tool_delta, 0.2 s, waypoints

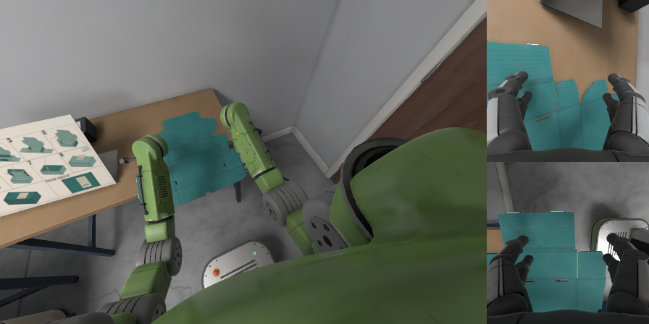R 6 645 430, 13 99 5, 41 0 -91, 121, tips 18 -69 147, 18 68 147, -18 68 147, -18 -69 147. L -400 617 389, -50 80 35, -25 -51 82, 124, tips 18 70 147, 18 -70 147, -18 -69 147, -18 70 147. Base. Camera 687, 0 85 53, 100 0 0

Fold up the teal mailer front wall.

R452509478521492502478t500512500i500488500m500488500r500512500 L472493487516504466490t500498500i500504501m500504501r500496501
